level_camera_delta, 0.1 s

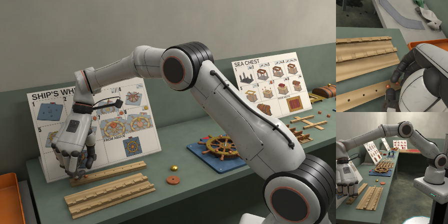R -274 569 865, 4 99 13, -34 14 -93, 5, tips 25 48 155, 26 86 156, 9 62 105, -14 57 94, -30 55 85. Base. Camera 603, 0 38 92, 100 1 0

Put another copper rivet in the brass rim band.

R500506500500500500499t500500500i500500500m500500500r500500500l500500500 B500500500
